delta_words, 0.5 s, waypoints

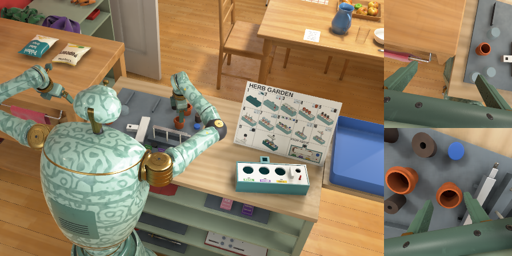R -35 1311 1365, -1 100 0, 21 0 -98, 58. L -567 1165 1315, 14 90 42, 95 0 -31, 110. Base. Camera 1391, 1 72 70, 100 -2 0

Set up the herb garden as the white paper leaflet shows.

R left 3 down 18 near 2 tipright 1 L right 0 B500500500
